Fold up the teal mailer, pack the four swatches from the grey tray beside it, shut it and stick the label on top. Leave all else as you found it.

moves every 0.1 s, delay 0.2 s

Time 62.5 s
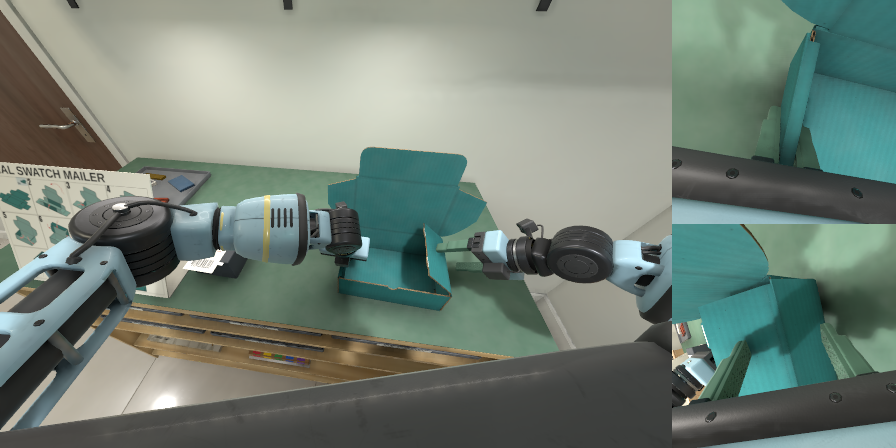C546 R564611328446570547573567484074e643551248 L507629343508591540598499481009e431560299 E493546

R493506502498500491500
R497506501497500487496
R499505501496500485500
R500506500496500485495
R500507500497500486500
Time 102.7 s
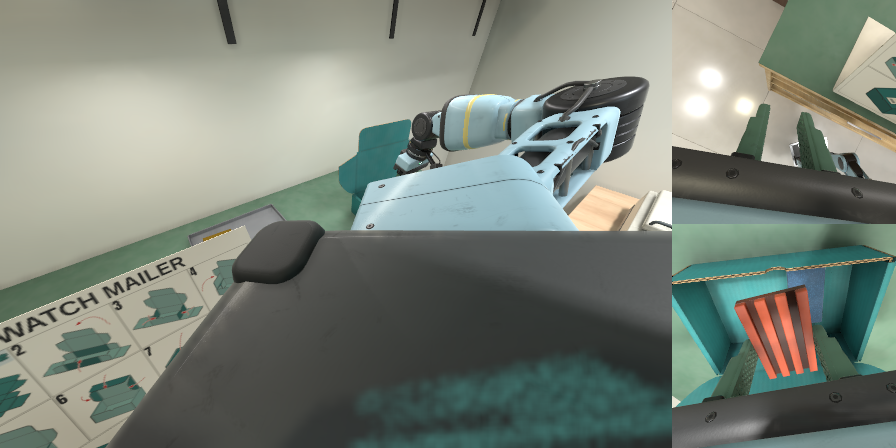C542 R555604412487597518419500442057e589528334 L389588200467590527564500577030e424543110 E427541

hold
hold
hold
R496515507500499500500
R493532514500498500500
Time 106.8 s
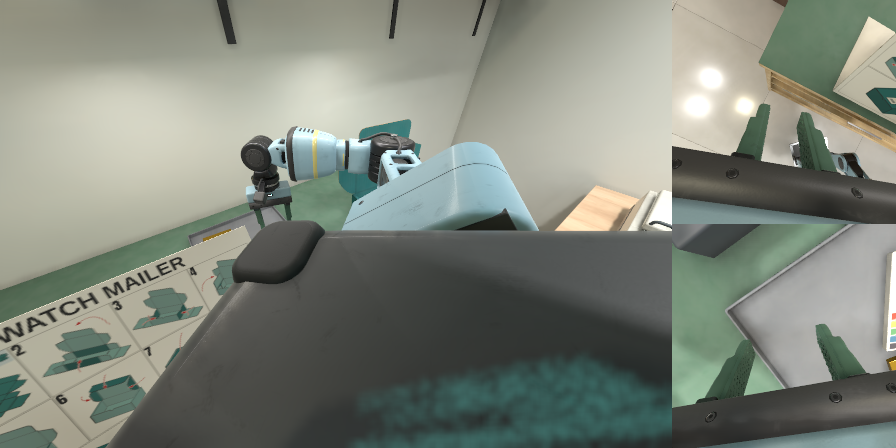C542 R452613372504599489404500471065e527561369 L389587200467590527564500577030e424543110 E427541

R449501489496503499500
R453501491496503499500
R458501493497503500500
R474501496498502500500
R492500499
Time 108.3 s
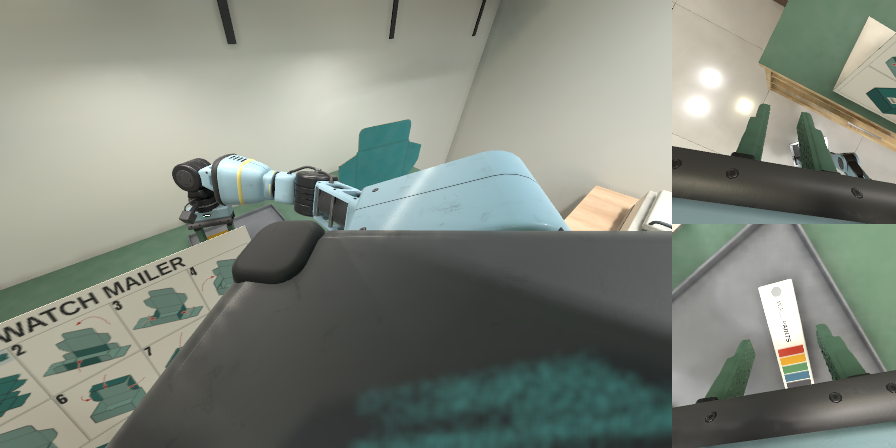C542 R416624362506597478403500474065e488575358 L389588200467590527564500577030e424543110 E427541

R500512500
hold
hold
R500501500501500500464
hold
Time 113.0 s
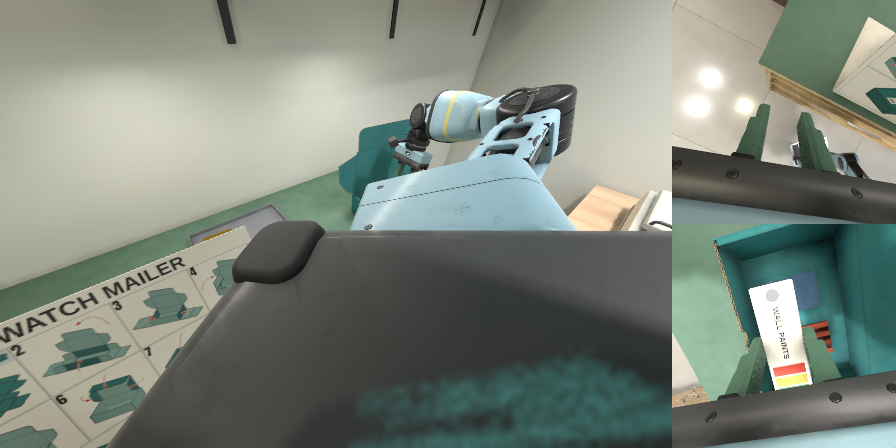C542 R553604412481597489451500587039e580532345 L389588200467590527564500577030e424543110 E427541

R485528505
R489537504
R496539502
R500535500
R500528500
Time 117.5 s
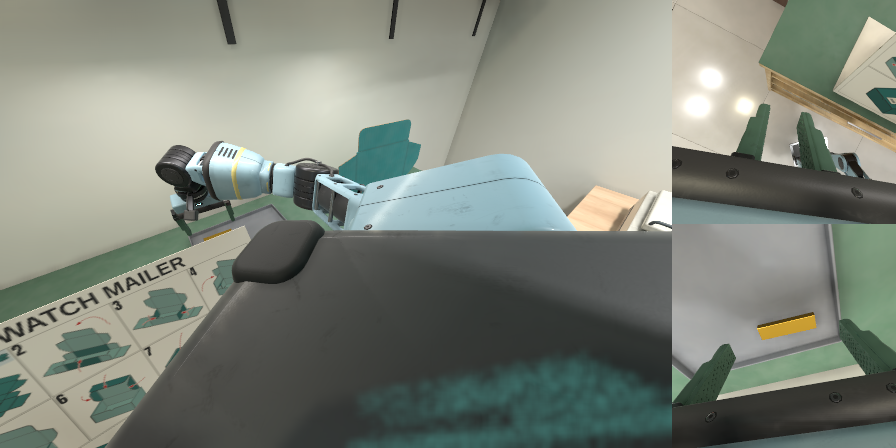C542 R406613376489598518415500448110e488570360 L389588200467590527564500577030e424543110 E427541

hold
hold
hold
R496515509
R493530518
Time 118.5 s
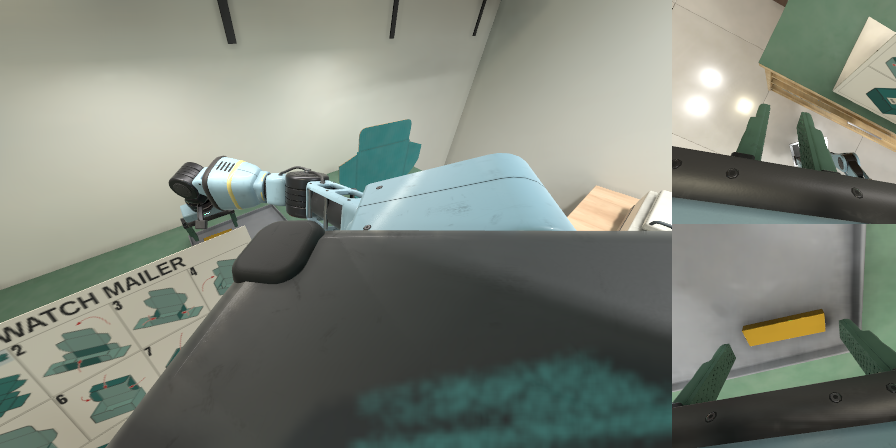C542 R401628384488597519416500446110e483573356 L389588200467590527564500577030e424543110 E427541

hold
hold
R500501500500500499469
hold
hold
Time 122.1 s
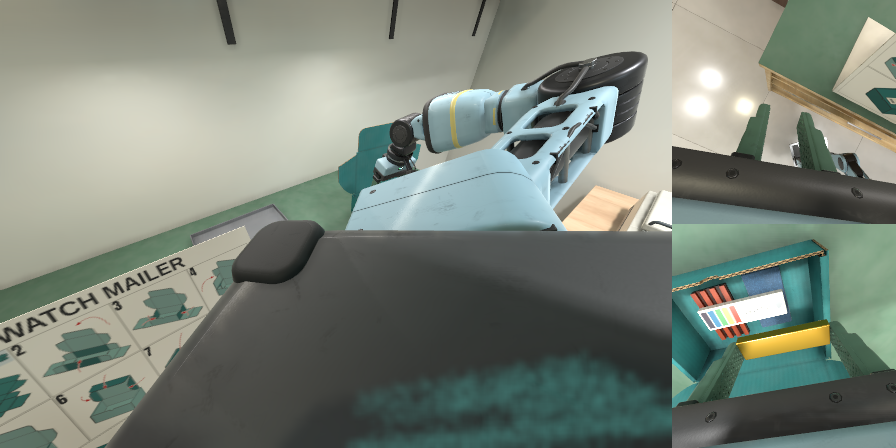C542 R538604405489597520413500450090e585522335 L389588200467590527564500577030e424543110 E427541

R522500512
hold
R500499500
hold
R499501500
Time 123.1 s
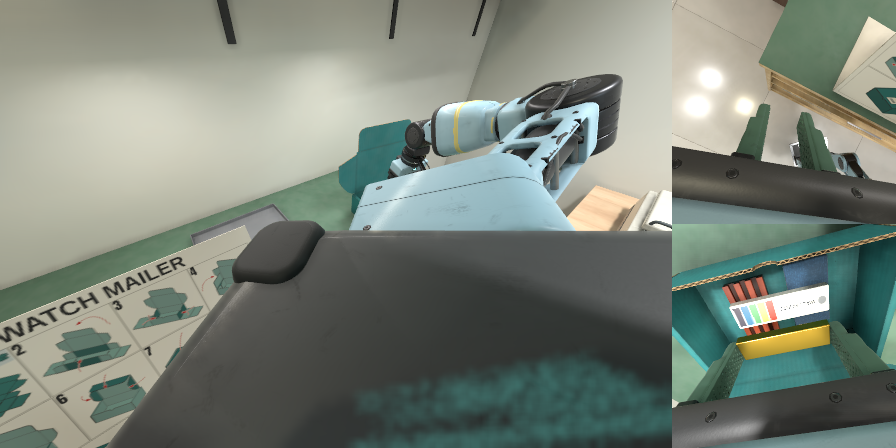C542 R551612414489598519414500449090e586528338 L389588200467590527564500577030e424543110 E427541

R500522499
R500517499
R500515500500500500510
R500508500
R500502500
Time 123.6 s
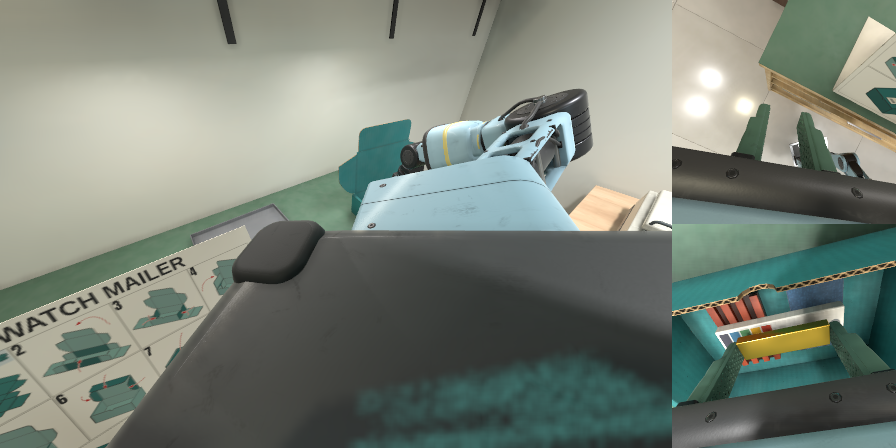C542 R551626414489597519414500450090e584534342 L389587200467590527564500577030e424543110 E427541

hold
hold
hold
R501483499
R501464497500499500492
R499451491500497500500
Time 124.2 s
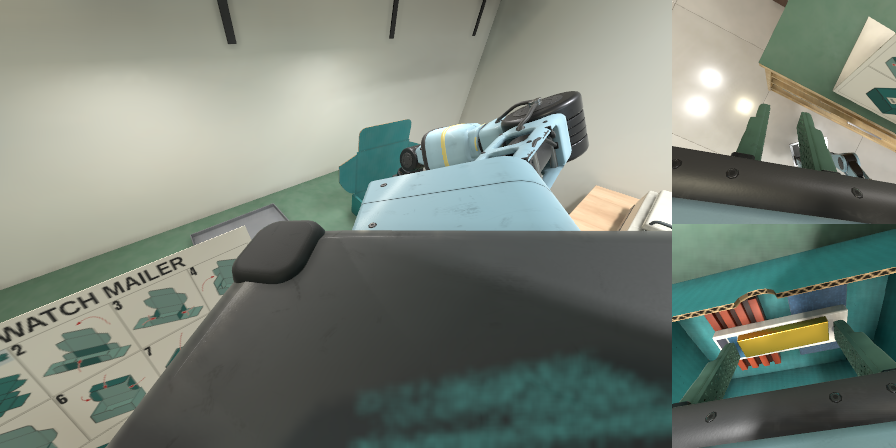C542 R551627414489597519414500450100e584535343 L389588200467590527564500577030e424543110 E427541

R493450485499492500486
R482465478498483498500
R471484473497474497485
R465495472496470497500
R464499474496470497500
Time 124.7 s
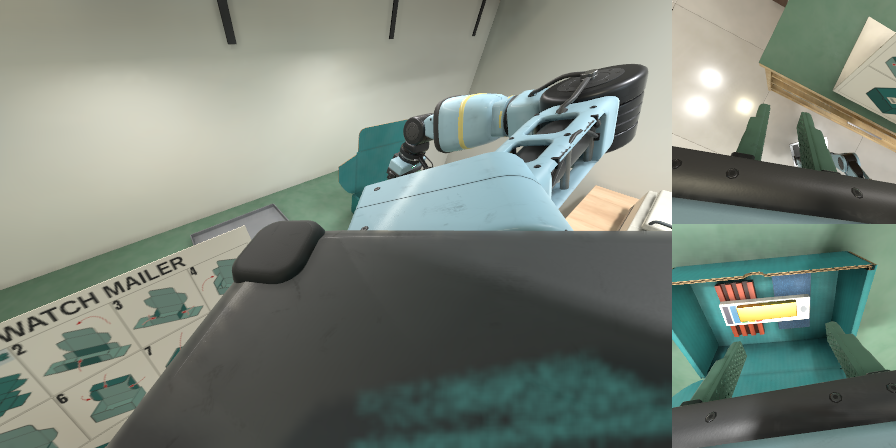C542 R546604406487598516425501434078e587525335 L389588200467590527564500577030e424543110 E427541

R465501476497470497500
R466501477498470497485
R466500479498470496500e491506513
R466500482499470496500
R467501484499470496500
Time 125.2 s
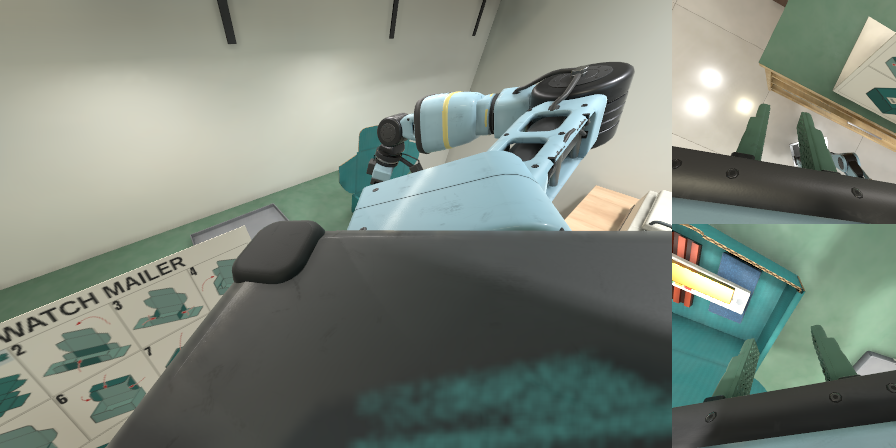C542 R528604393489599504472501404055e585525337 L389587200467590527564500577030e424543110 E427541

R467500484499471496485
R468500487500471496500
R469500490501470496500
R468501491501470496500
R468501492501470497500
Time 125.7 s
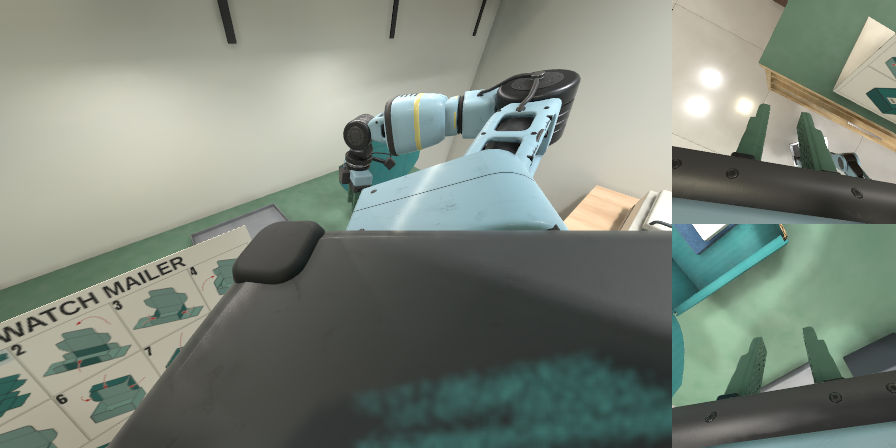C542 R512603385495600499523500403040e577528347 L389587200467590527564500577030e424543110 E427541

R470503495502470497500
R470504497503471497500
R471505499503471497500
R471505501503470498500
R471505503504470498500
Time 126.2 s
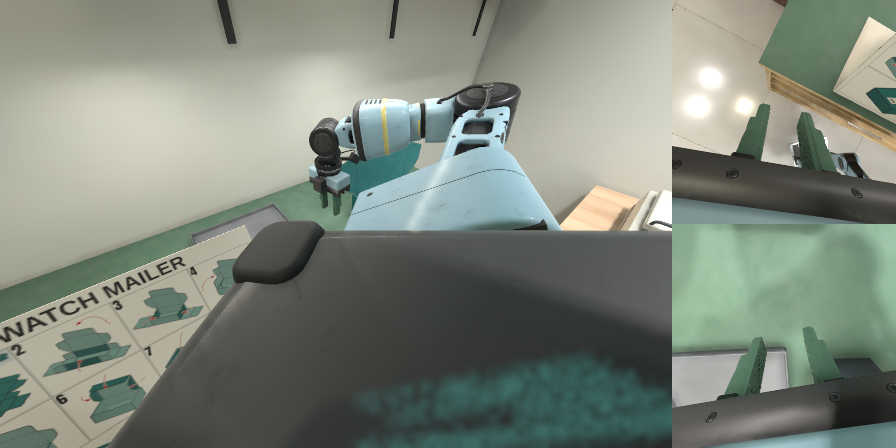C542 R494605382503600503575500434040e565533357 L389587200467590527564500577030e424543110 E427541

R472504504504470499500
R473504506504471499500
R473504509504471499500
R472504511504470500500
R473505512504470501500
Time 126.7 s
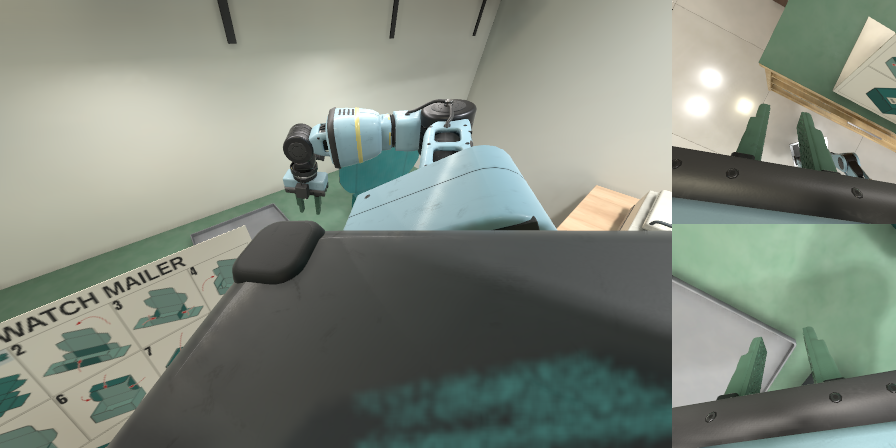C542 R478607384502599512599500485040e553541364 L389587200467590527564500577030e424543110 E427541

R474507514504470501500
R475510516504470501500
R475512518505470502500
R477512517504472502500
R486508511502483502500
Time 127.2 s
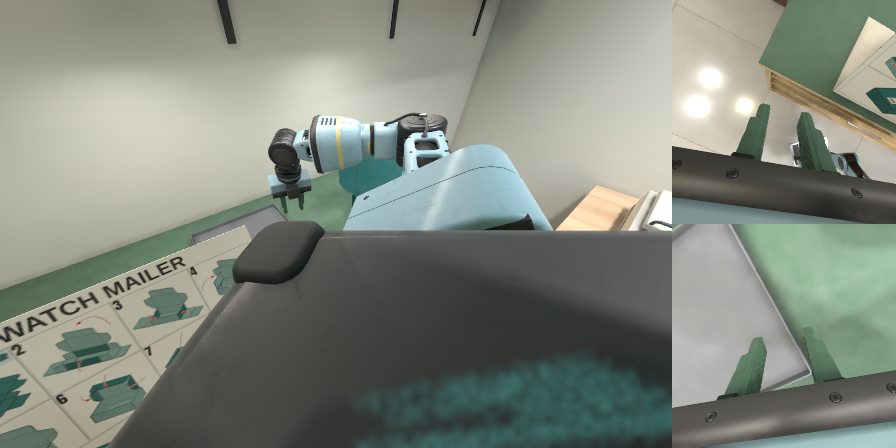C542 R464611392492598517591500541040e544548368 L389587200467590527564500577030e424543110 E427541

R495503504501494501500
hold
hold
hold
hold
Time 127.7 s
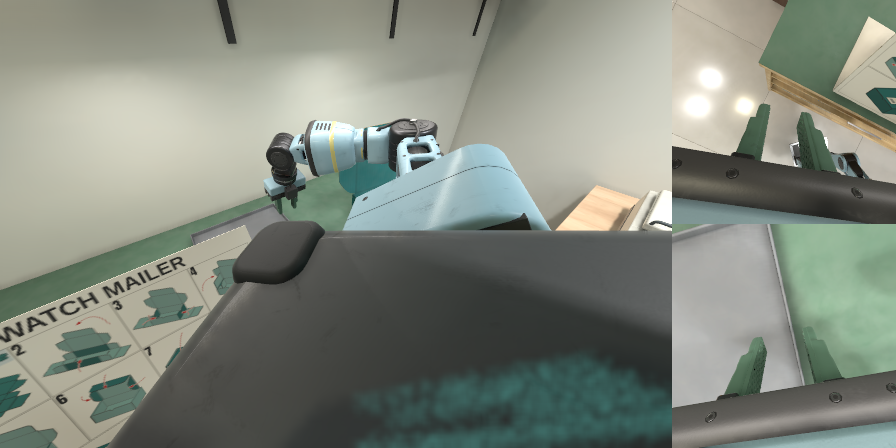C542 R459614396487597518580500559040e540551369 L389587200467590527564500577030e424543110 E427541

R502516501
R503532502
R503535502
R502529501
R501524500
R500519500
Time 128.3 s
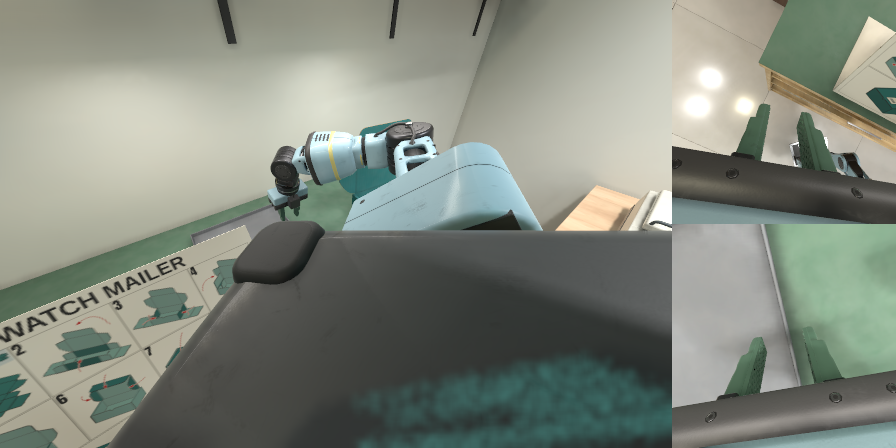C542 R460624397487598518581500559040e539553369 L389587200467590527564500577030e424543110 E427541

R500511500
hold
R500500500
R500500500500500500460
hold
hold
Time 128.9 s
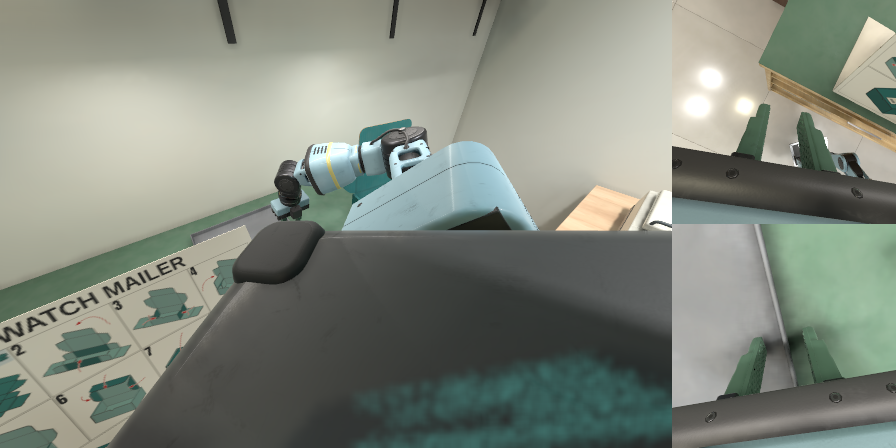C542 R460632397487597518581500559040e538555369 L389587200467590527564500577030e424543110 E427541

hold
hold
hold
hold
hold
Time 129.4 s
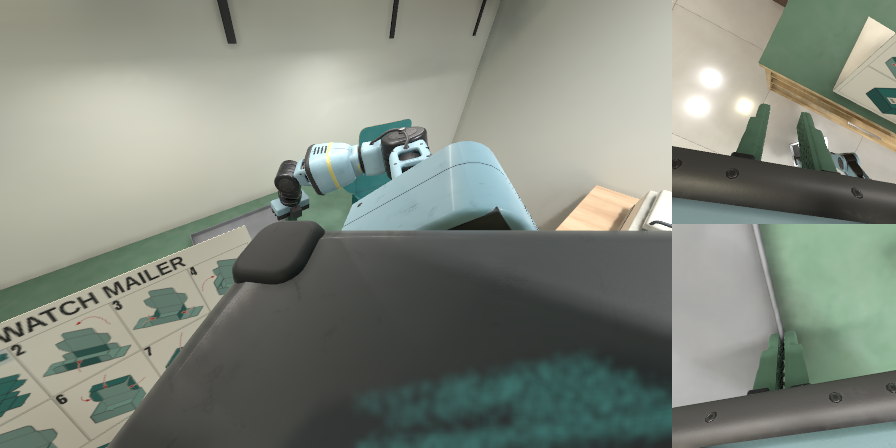C542 R460632397487597518581500559004e538555369 L389587200467590527564500577030e424543110 E427541

R497500497
R492500494
R485500489
R480500485e486506501
R475500481
R471500479
R470501478
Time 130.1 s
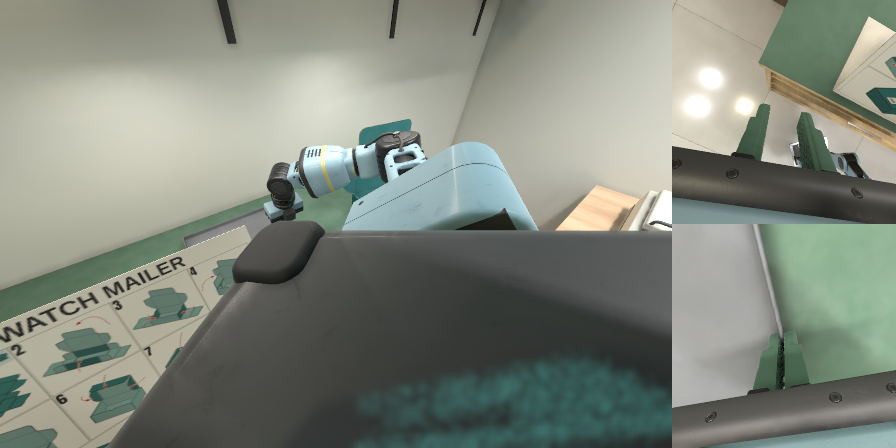C542 R454632392487597518581500559004e534558369 L389587200467590527564500577030e424543110 E427541

R470500477
R470500477
R470500478
R470500478
R470500478
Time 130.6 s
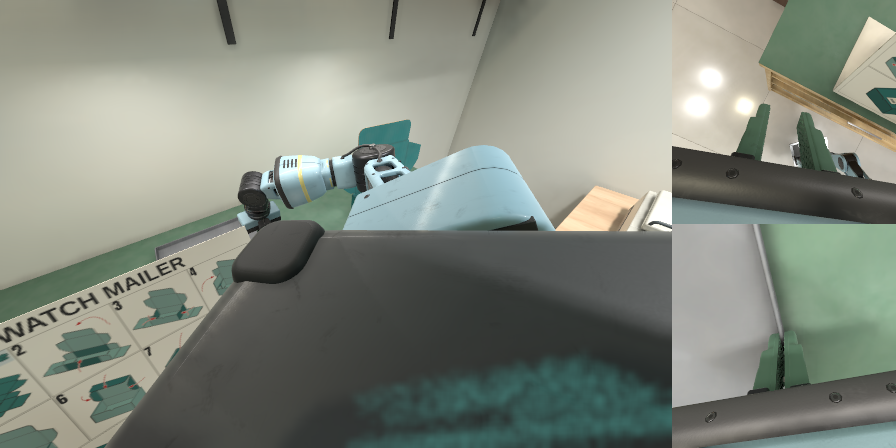C542 R438633381487597518581500559004e520565369 L388588200467590527564500577030e424543110 E427541

R470500477
R470500477
R470500478
R470501478
R471501477e470504489
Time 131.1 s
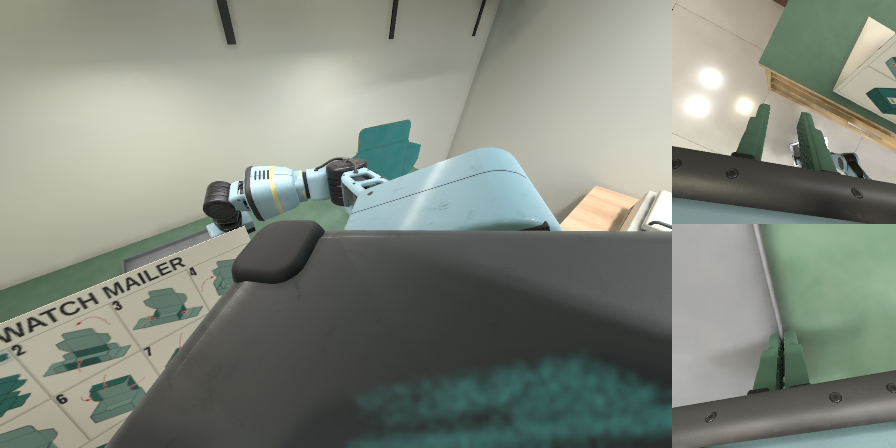C542 R421633369487597518581500559004e505571365 L388588200467590527564500577030e424543110 E427541

R471501477
R470501478
R470501478
R470501478
R471501478
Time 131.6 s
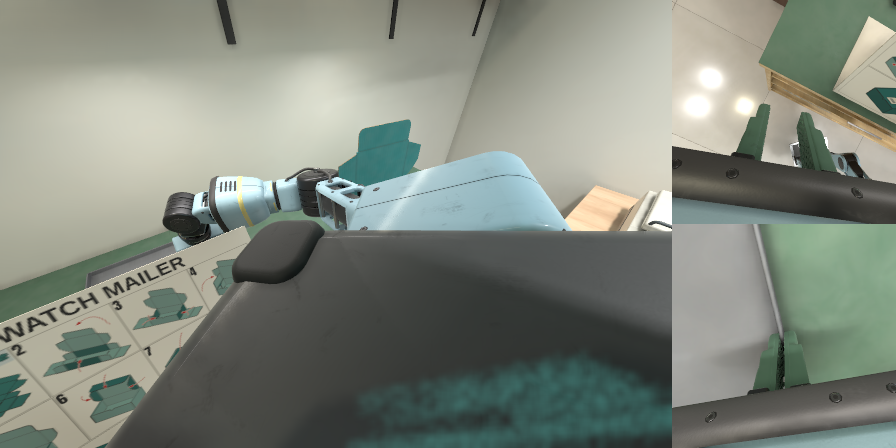C542 R405632357487597518581500559004e488574359 L389588200467590527564500577030e424543110 E427541

R473501480
R477501483
R484501488
R491501493
R496501497
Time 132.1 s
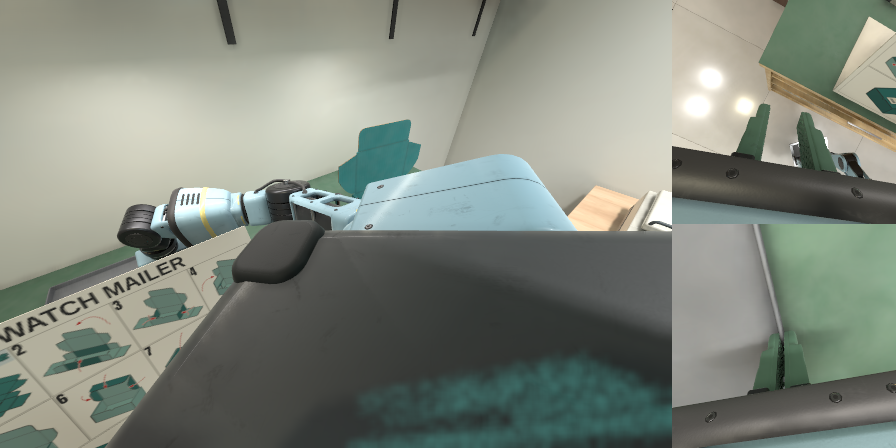C542 R391632347487598518581500559004e473576349 L389588200467590527564500577030e424543110 E427541

hold
hold
R500501500501499500521 L502498499503491495530
R500499500 L504496498505482489500
R500488501500500500500 L505495497506479486500
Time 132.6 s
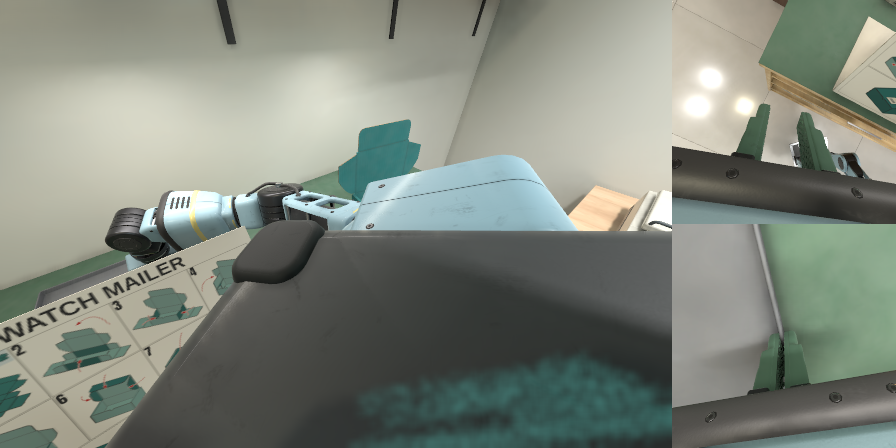C542 R388632344487598518581500559004e471576347 L389588200467590527564500577030e424543110 E427541

R500476501 L505494498507478486500
R500471501 L506494498507477486500
R503472501499500501535 L506494498507477486500
R514474505494497504500 L505494498507477486500
R528476508488494506500 L505494498507477486500
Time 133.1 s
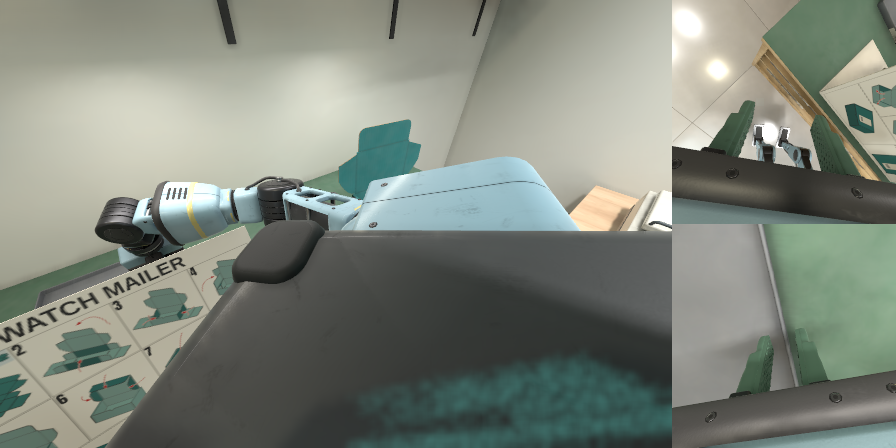C542 R388624344487597518581500559025e471572348 L391585199479594528528479594060e424542110 E427541

R540473510482493508500 L506494499507477486500e505497495
R544467507478493509500 L506494499507477486500
R544461501475493508500e558487527 L505494499507478486500
R541457493473494506500e549485519 L504495498506481488500
R533452483472498502500e534487511 L502497499503489493500
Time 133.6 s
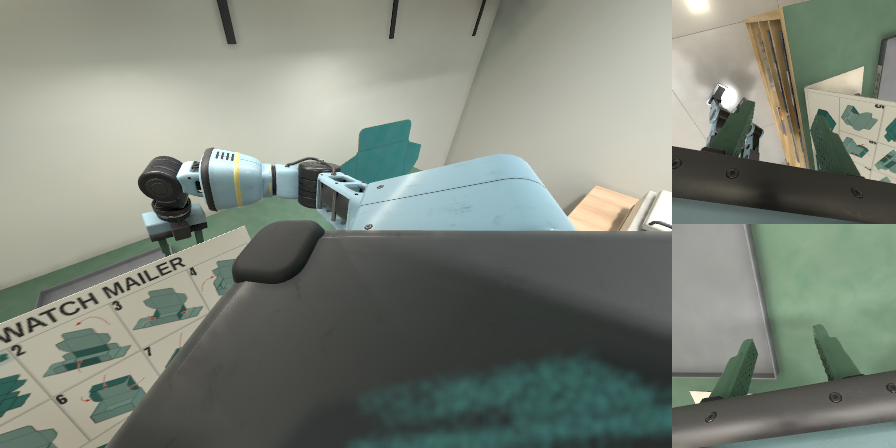C542 R404609347474596493573524564060e493569362 L394581198491594534479465591060e426542108 E427541

R524450475472502498500
R514455469475508492500 L500501500
R505461466479514488500 L499501500500500500500
R498469468485518486500
R495477474490520486500 L500500500
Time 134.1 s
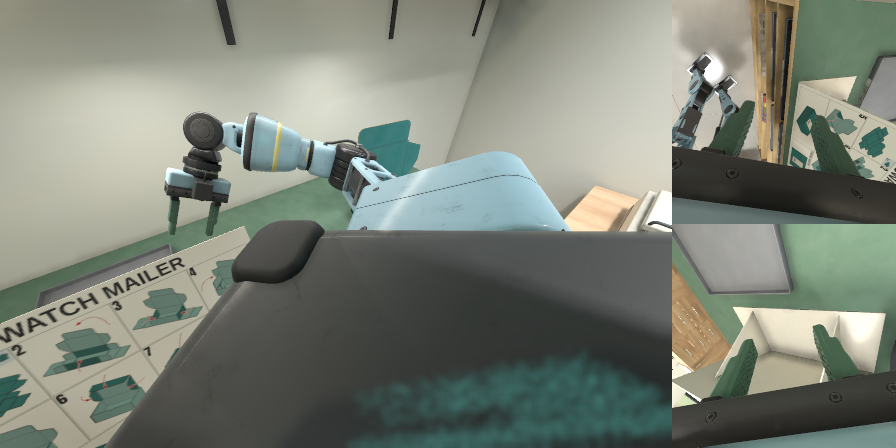C542 R419585338472582450573552544060e508563368 L395580198495592538459464584060e427542107 E427541

R495485481493522486500
R496489487495524486500
R498493493497525487500
R500496496499525488500e502490502
R503498500501525489500
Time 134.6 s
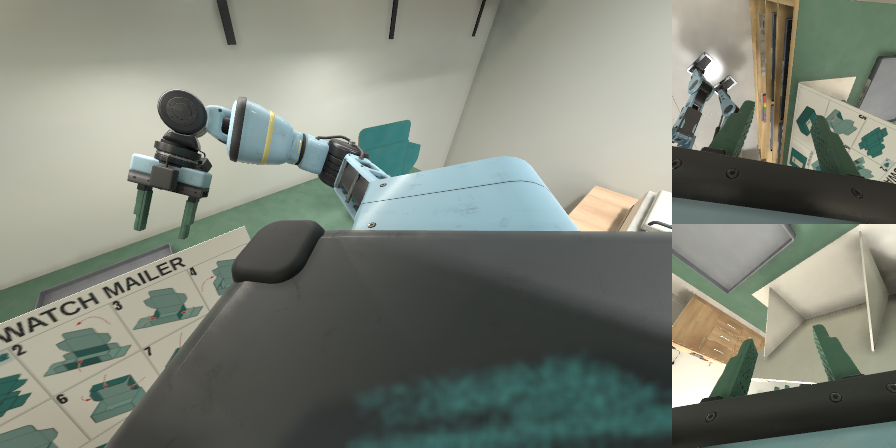C542 R418573325471579446594535501060e503561367 L395580198495592538459463583060e427542107 E427541

R504500504502525490500
R505502506502523491500
R506502507502519492500
R504501505501511496500
hold
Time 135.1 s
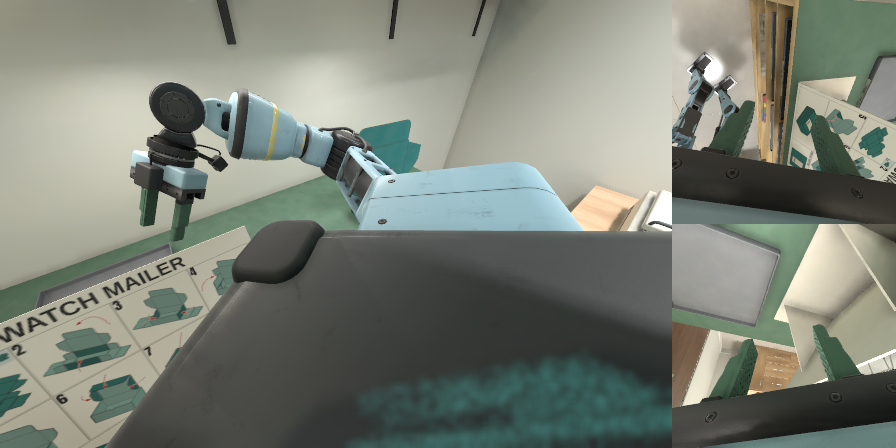C542 R419572325466585460590518461060e505556368 L395580198495592538459463583060e427542107 E427541

hold
hold
B500499499
B499497498
B497495496
B495492494
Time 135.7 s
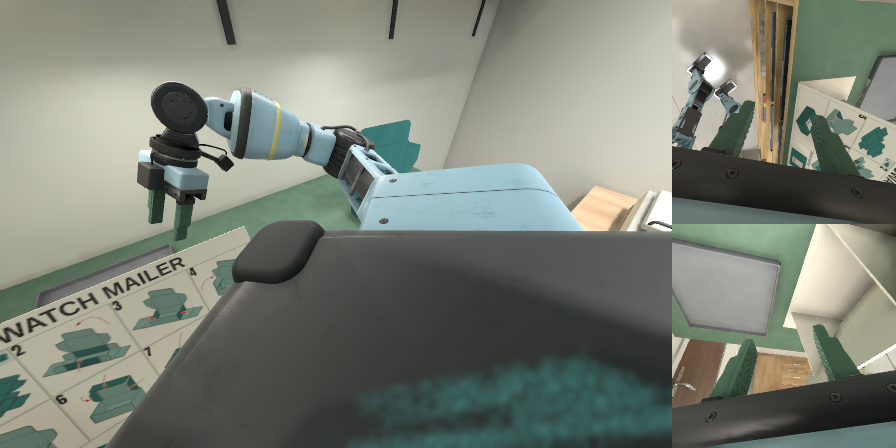C542 R420573327465587466585514450060e506556368 L395580198495592538459463583060e428542107 E427541

B493488491
B492485489
B491483487
B489480485
B487478483
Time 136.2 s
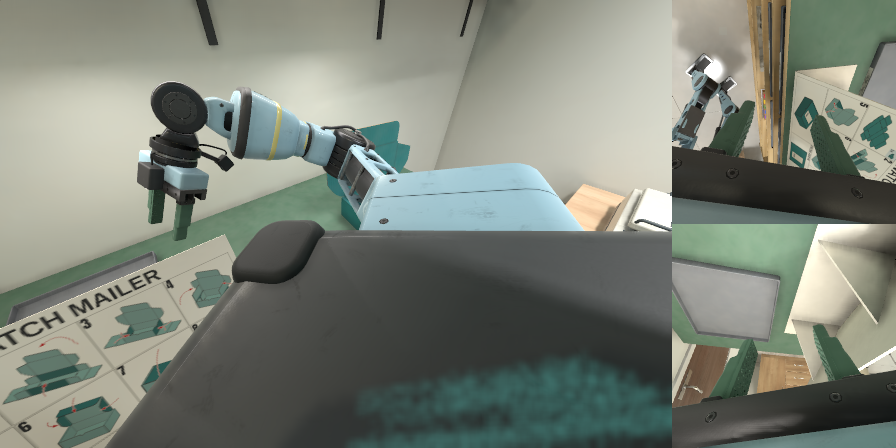C542 R420573327465587466585514450060e505556368 L395580198495592538459463583060e427542106 E427541

B486475482
B485473480
B484471478
B483470476
B482468475
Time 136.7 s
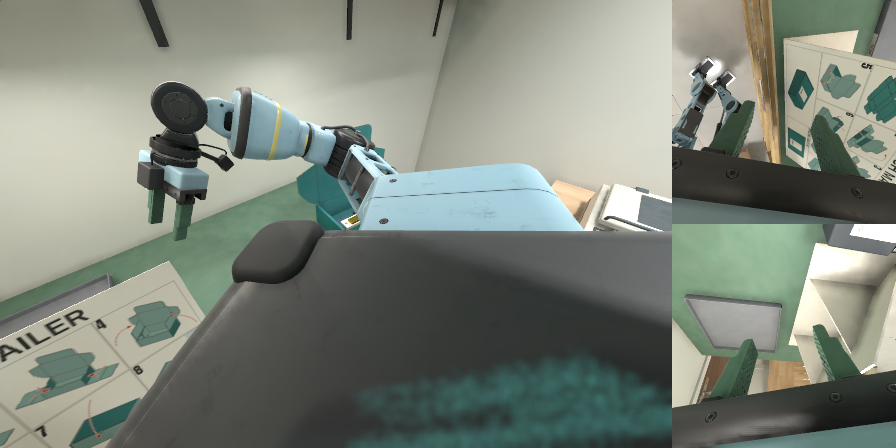C542 R420573327465587466585514450060e504556367 L395580198495592538459463583060e427542105 E427541

B481466474
B480464474
B479463473
B478463472
B478462470
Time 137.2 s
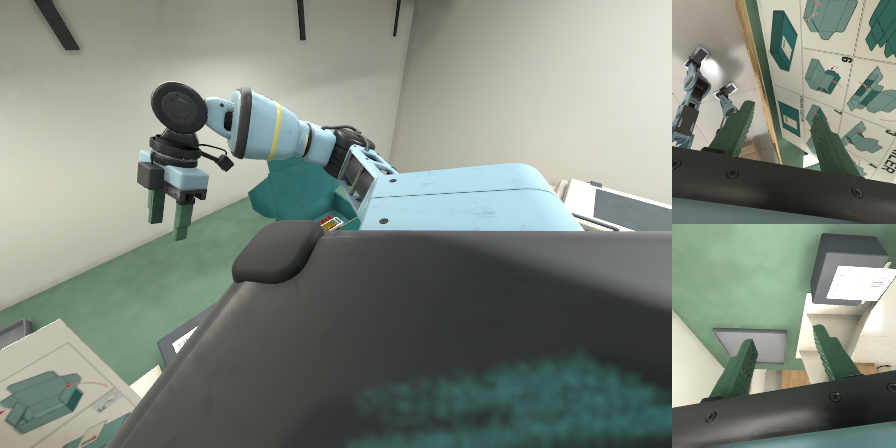C542 R420573327465587466585514450060e503556367 L395580198495592538459464583060e427542104 E427541

B478462470
B478461470
B478461471
B478461471
B478462471
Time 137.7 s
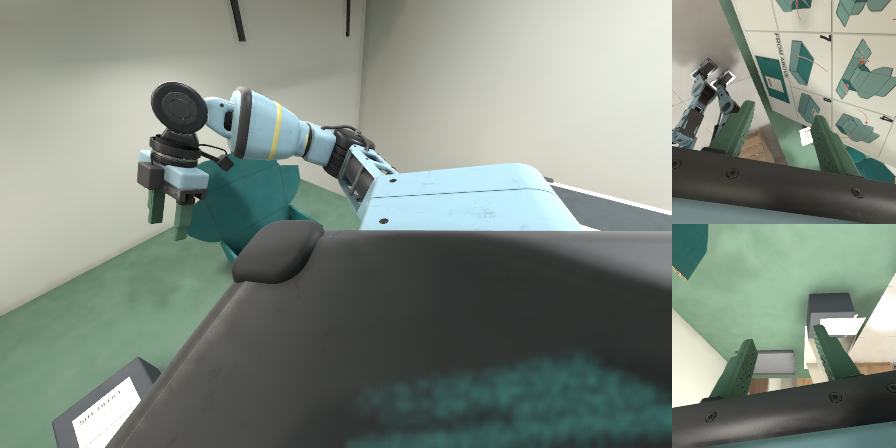C542 R420573327465587466585514450060e503556367 L395580198495592538459464583060e427542104 E427541

B478462471
L500500499 B479463472
B479464472
B480465473
B481467475
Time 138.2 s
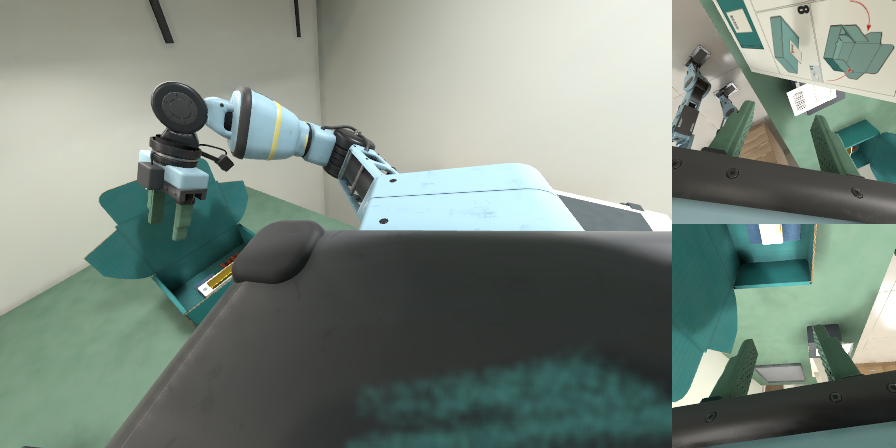C542 R420573326465587466585514450060e503556367 L395580198495592538459464583060e427542104 E427541

B482468476
B483470477
B484472479
B486474481
B487476482
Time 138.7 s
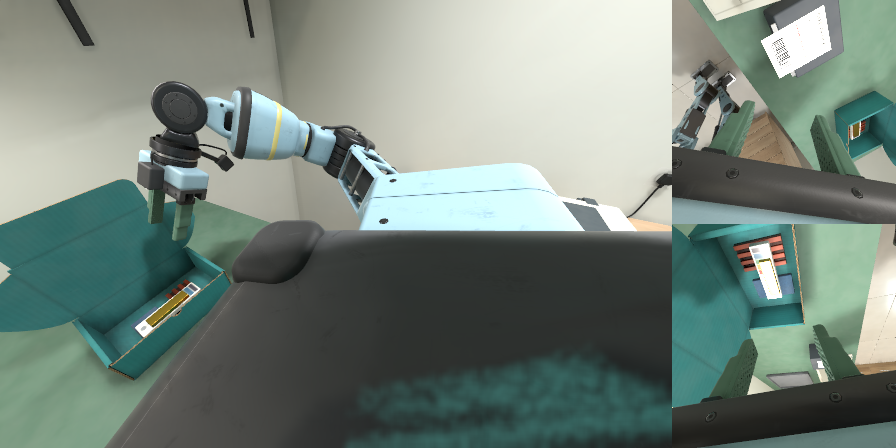C542 R420573326465587466585514450060e504556367 L395580198495592538459464584060e427542105 E427541

B488479483
B490482486
B491484488
B493487490
B494490492
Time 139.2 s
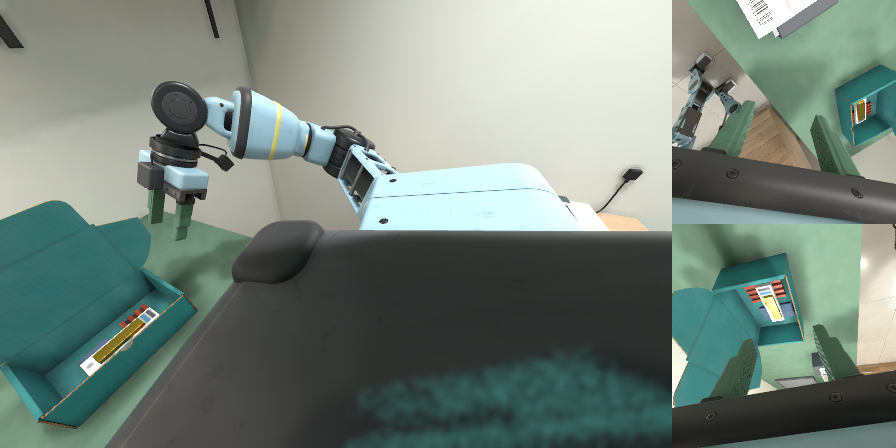C542 R420573326465587466585514450060e504556368 L395580198495592538459464583060e427542105 E427541

B496492494
hold
B499498499
hold
hold
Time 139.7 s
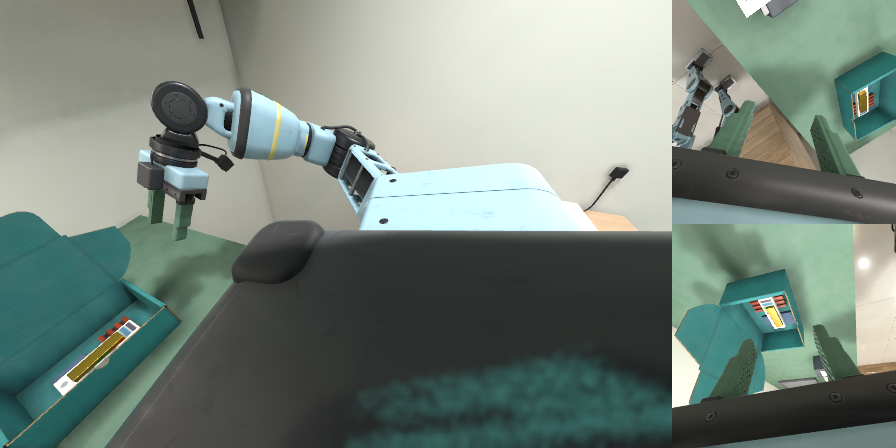C542 R420573326465587466585514450060e506556368 L395580198495592538459464583060e427542106 E427541

hold
hold
hold
E502500
E517500
E544499
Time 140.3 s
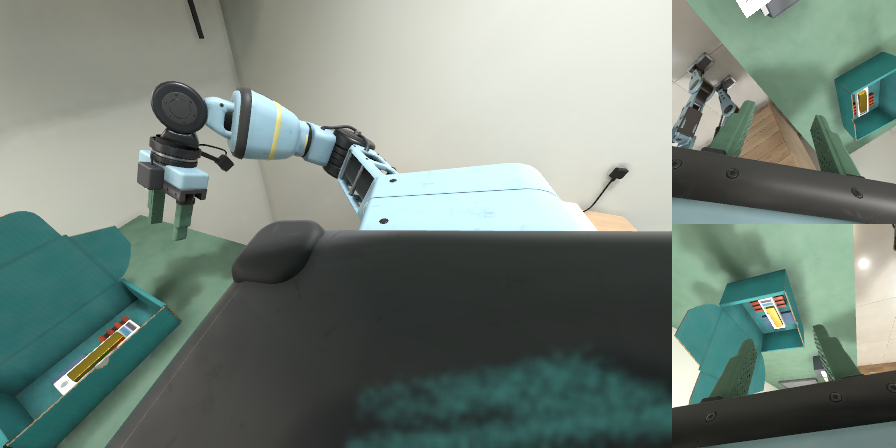C542 R420573327465587466585514450060e506556368 L395580198495592538459463583060e428542107 E427541

E578499
E610498
E633498
E646497
E647497
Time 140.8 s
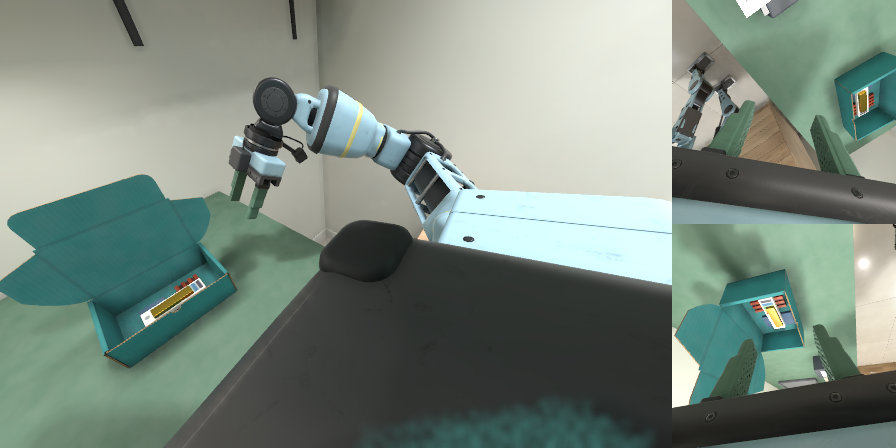C541 R458573347456587480563514424060e553556357 L391580235509592537490463593060e390542138 E447541

E637497
E615498
E584499
E549499
hold
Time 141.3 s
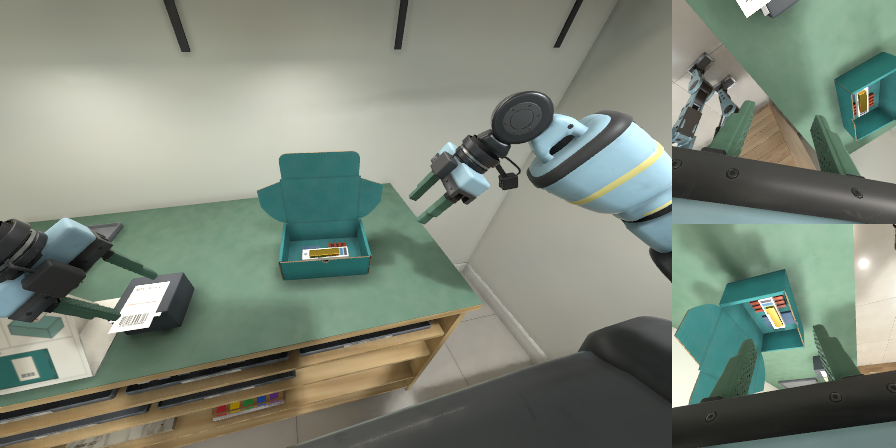C541 R542573346453587512501514401060e622556294 L419581301530592524550463578060e357542226 E486540

hold
hold
hold
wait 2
R501506519499505503500 L509501519496492496500
R503511538498510506500 L519503538493485492500
